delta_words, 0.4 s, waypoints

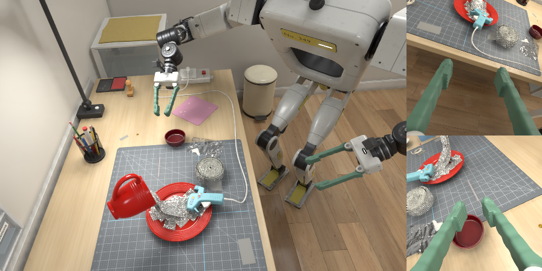R -193 701 841, -15 49 -86, -97 10 22, 25. L 299 686 517, -86 52 -2, -12 -16 98, 69. Camera 837, -4 70 71, 100 5 0

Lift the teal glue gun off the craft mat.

R left 7 down 41 near 68 tipaway 18 ccw 8 tipleft 1 L left 143 down 39 away 17 tipnear 5 cw 6 tipright 8 close 11
